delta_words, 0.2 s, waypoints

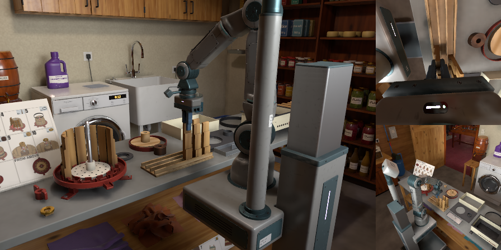R 0 348 1155, 0 100 0, -65 0 76, 9. Base. Camera 1265, 0 28 96, 100 -1 0

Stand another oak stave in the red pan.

R left 20 up 25 near 13 cw 3 close 9
